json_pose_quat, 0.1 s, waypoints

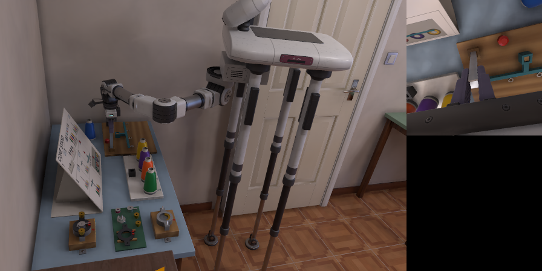R 737 23 131, -1 0 -100, 25 -97 0, 13. Base. Camera 432 1552 998, -8 -87 -49, -99 3 11
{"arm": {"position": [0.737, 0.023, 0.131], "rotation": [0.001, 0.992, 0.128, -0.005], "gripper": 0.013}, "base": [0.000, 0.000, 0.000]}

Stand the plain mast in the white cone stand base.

{"arm": {"position": [0.737, 0.023, 0.141], "rotation": [0.000, 0.992, 0.127, -0.004], "gripper": 0.000}}
